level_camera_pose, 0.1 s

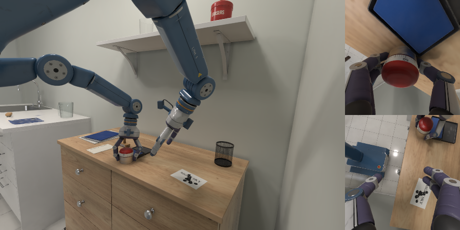R -28 191 527, -44 87 22, 33 -7 94, 90, tips 0 -54 146, 12 53 147, -12 53 147. L -193 324 706, -5 98 -20, 99 7 11, 53, tips 0 35 145, 12 -36 146, -12 -35 146. Camera 345, 1 16 99, 100 -5 0
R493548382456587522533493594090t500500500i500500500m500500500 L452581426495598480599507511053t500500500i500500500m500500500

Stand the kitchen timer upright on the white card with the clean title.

L452579427495598480599507511038t500474492i500522495m500522495
